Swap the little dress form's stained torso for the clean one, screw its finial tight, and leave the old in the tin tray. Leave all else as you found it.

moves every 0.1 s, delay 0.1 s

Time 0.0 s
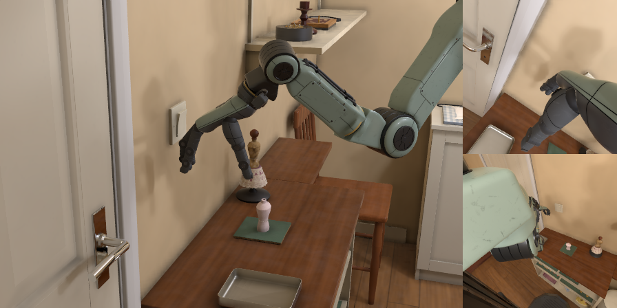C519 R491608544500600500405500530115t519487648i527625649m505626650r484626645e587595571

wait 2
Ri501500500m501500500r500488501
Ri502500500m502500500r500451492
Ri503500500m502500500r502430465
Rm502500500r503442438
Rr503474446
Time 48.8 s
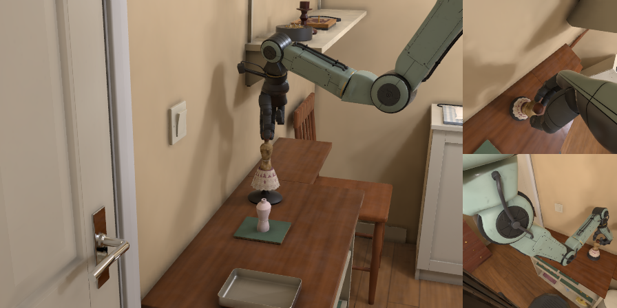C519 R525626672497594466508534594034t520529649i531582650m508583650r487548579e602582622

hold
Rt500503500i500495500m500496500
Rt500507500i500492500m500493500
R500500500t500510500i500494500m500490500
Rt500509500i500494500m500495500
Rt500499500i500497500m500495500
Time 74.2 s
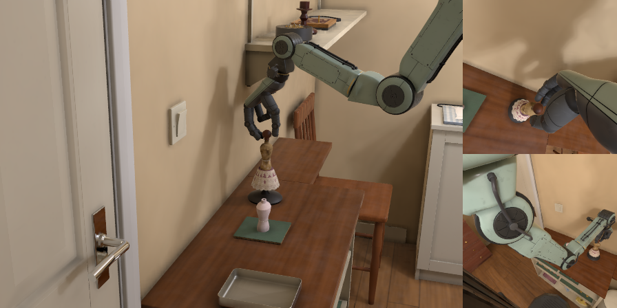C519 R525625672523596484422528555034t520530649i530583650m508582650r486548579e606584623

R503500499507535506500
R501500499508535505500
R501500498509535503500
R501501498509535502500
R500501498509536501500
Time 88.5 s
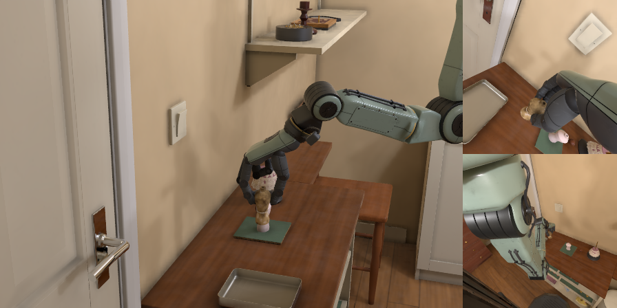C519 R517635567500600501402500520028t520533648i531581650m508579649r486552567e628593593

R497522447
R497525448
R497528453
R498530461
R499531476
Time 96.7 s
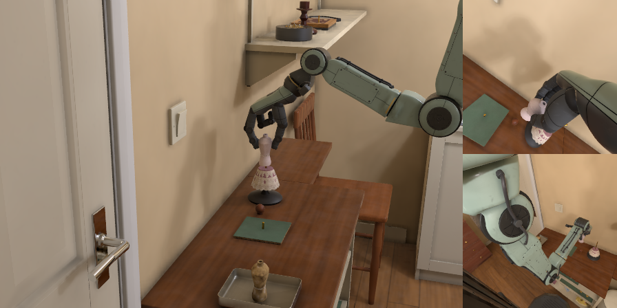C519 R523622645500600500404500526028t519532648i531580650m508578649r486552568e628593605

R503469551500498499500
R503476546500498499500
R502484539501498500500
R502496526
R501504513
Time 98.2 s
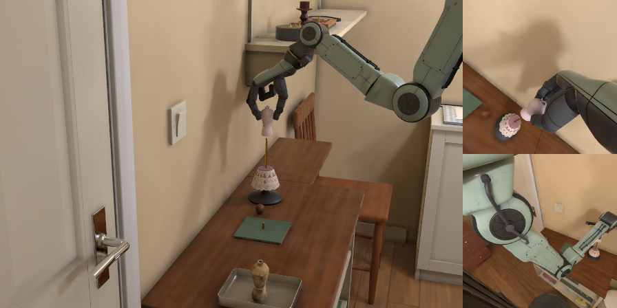C519 R525612672500600500402500522028t519532648i531580650m508578649r486552568e616588620

R500509500
R500509500
R500513500
R500518500
R500525500
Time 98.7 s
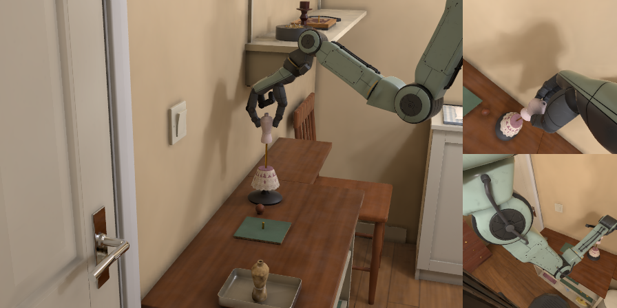C519 R524618672500600500402500522028t519532648i531580650m508578649r486552568e617589620

R500530500
R500532500
R500532500
R500526500
R500518500
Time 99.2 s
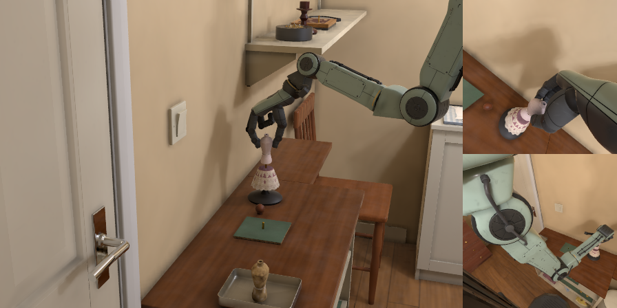C519 R525635672501600500402501521028t519532648i530580650m508578649r486552568e620590617

R500509500
hold
hold
Rt501514497i499493498m500495498
R499500500t500505499i500497499m500498499
Rt500499500i500501500m500501500
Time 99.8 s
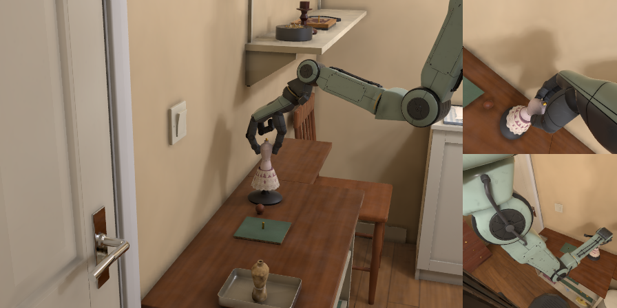C519 R525638672500600500402500522028t519531648i530580650m508578649r486552568e621590617

hold
R500500500500501500500i500501500m500501500
Rt501500500i500501500m500501500
Rt500498500i500503500m500503500
R500497499t500493500i500506500m500508500r500499503
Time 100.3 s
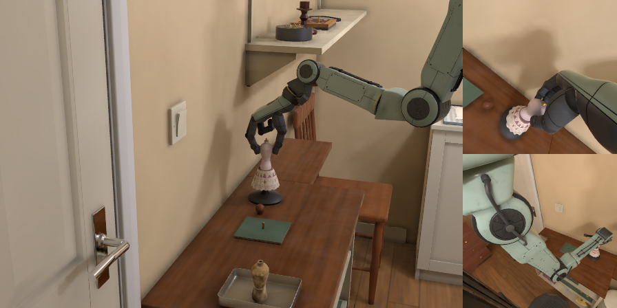C519 R524638672500600500403500522032t519529649i531581650m508580649r486552568e621590616

R500489499t500493500i500506500m500508500r500497507
R500480500500499500500t501496500r500497508
R500473499500498500500t501500500i500502500r500499507
R499470495r500500505
R497478483500498500500t500501500
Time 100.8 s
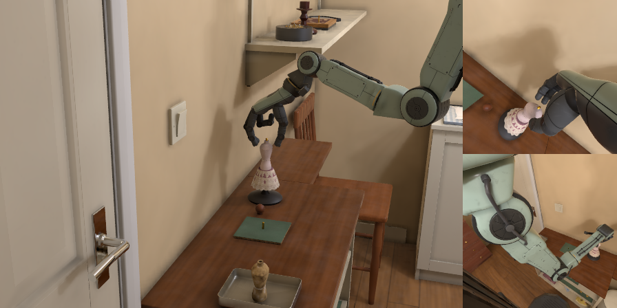C519 R525630672500600500402500521046t519523649i531588650m508588649r486548576e620590617

R495492469500497499500r500500502
R493511458499496499500
R492528454499495500500
R494543461500495500500
R496552471500495500500
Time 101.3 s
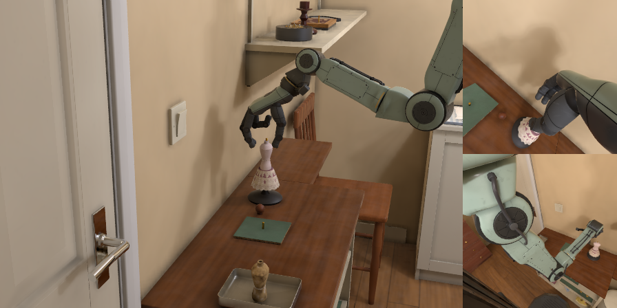C519 R521630655500600500401500515046t520524649i531589650m508588649r486549580e623591611

R497556481499495501500
R498553489500495501500
R499542494500496501500
R500530498500498501500
R501516501500499501500
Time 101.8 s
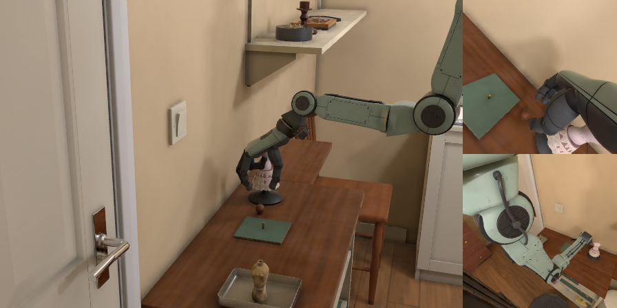C519 R520657644501600500400501506046t520524649i531589650m508588649r486549580e625592608

R501506501
R500502500
hold
hold
hold
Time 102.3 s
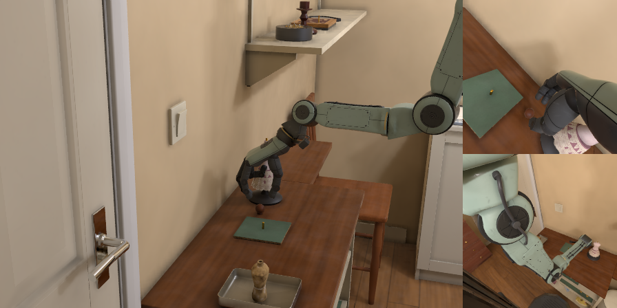C519 R520662644500600500400500505046t520524649i531589650m508588649r486549580e625592608

R501512500
R501523499
R501526499
R500522500
R501513500
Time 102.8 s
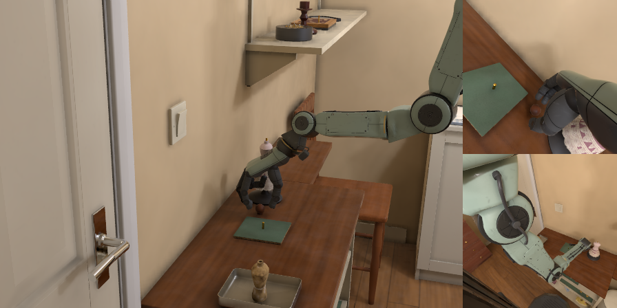C519 R520671644500600500400500505046t520524649i531589650m508588649r486549580e624592609

hold
hold
hold
Rt500502500i500499500
Rt500505500i500495500m500496500
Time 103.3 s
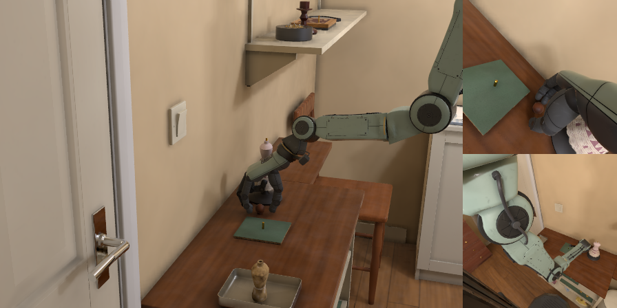C519 R520673644500600500400500505046t520524649i531589650m508588649r486549580e623592609

Rt500508500i500492500m500492500
Rt500510500i500490500m500490500
R500500500t500511500i500489500m500489500
Rt500510500i500490500m500490500
Rt500502500i500498500m500499500
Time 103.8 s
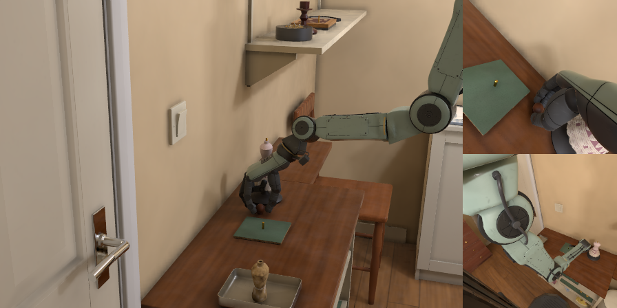C519 R520673644500600500400500505021t520536649i531576650m508576650r486549580e623592609

Rt501507497i499498498m500499498r500500497
Rt501513495i499496497m500497497r500500496
Ri499494498m500495498
R500499500t501512497i499493498m500494498r500500497
R500493500t501511497i499492498r500500497
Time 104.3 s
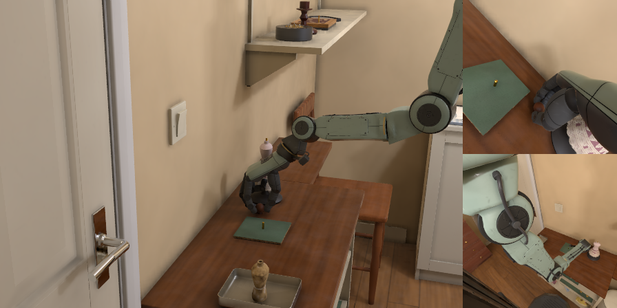C519 R520673644500600500400500505018t520539647i531576649m508576649r486549576e623592609

R500486500r500500497
R500483500r500501497
R500484500r500501497
R500491500
R500497500r500501497
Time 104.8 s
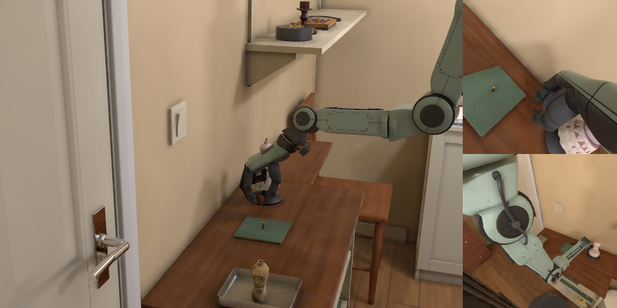C519 R520666644500600500400500505018t520538648i531575649m508575649r486550571e625592608

hold
hold
R499486501500498500500r500501499
R500471501500497500500
R501459504500496500500
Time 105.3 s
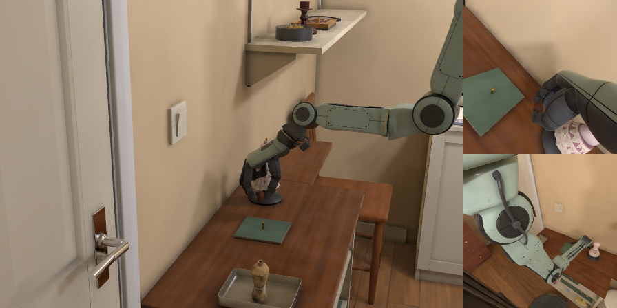C519 R520661644500600500400500503018t520538648i531575649m508575649r486551568e625592608

R502452507500495500500
R501447512500495500500
R502446517499494499500
R503447523499494499500
R505451529500494499500
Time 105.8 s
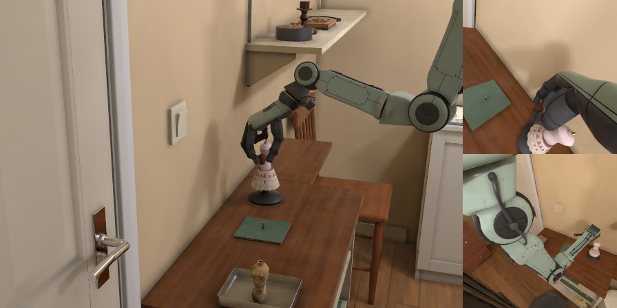C519 R521634650499600500400499493018t520538648i531575649m508575649r486551568e624592611

R506458534500495499500
R506466537499495499500
R506481534499496499500
R505496528500497499500
R503507517500498499500
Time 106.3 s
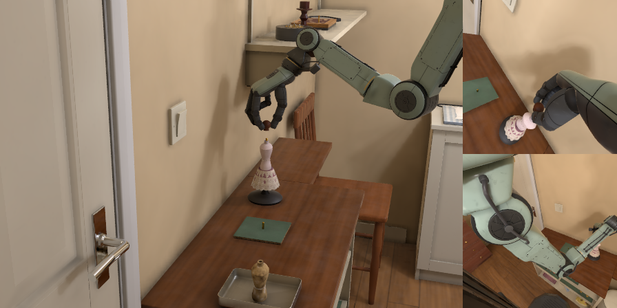C519 R525617668500600500401500485018t520538648i531575649m508575649r486551568e615587623

R501511508
R500509502500499500500
R500505500
hold
hold
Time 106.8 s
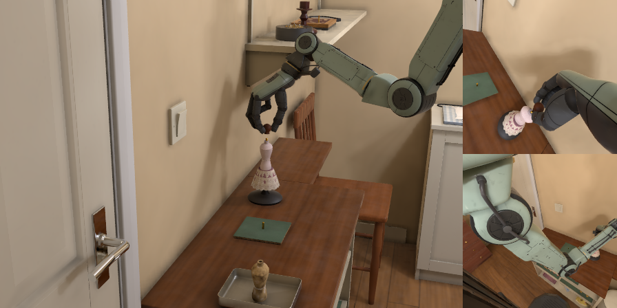C519 R525621672500600500402500483018t520538648i531575649m508575649r486551568e614586626

R500500500t502511497
hold
hold
R500505500
R500509500
R500508500
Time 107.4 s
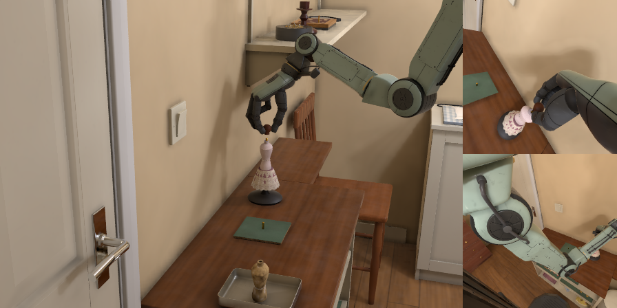C519 R525622672500600500402500483018t520538648i531575649m508575649r486551568e615586625

R499506500
R500505500
R500504500
R500503500
hold
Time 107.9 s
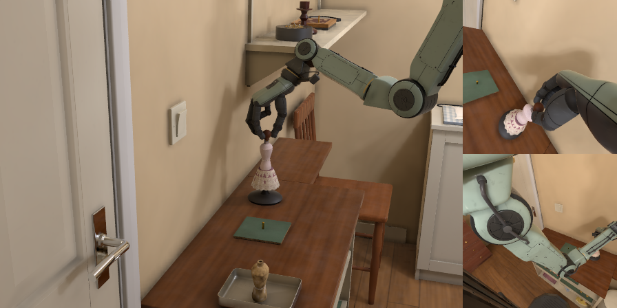C519 R525626672500600500402500483017t520538648i531575649m508575649r486551568e615587625

R500502500501500500500
hold
hold
R500501500500515500500
R500501500500530500500
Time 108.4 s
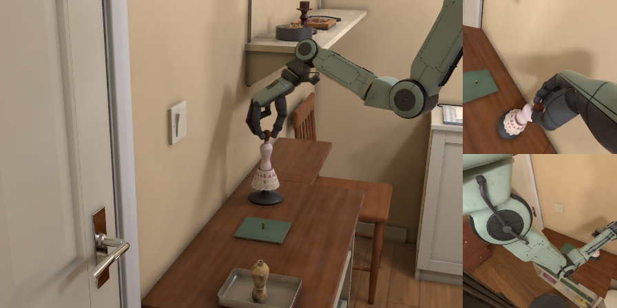C519 R525626672500600501402500483017t520538648i531575649m508575648r486551568e615587625

R500501499500535500500
R499501500500534500500
R499501500500533500500
R499501500501532500500
R499501500501531500500t502511497i498495499
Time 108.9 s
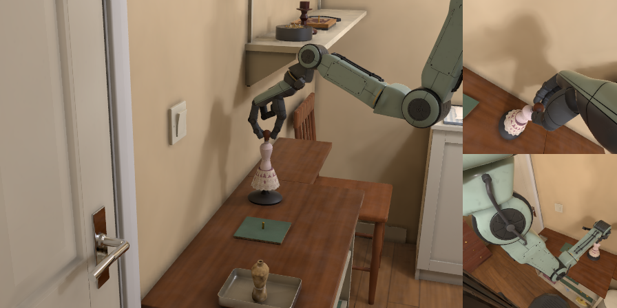C519 R525626671500600499409500542017t520538648i531574649m508574648r486551568e621591615

R499501500501531500500
R499501500501532500500
R499501500500533500500
R499501500500533500500
R499501501500534499500
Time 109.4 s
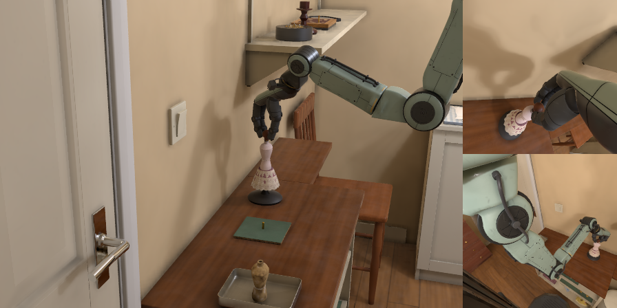C519 R525626671499600500449500586018t520538648i530575650m508574648r486551568e619591611

R499501501500536499500
R498501501501537499500
R498501501501534499500t501511497m500497499
R499500501500521499500
hold
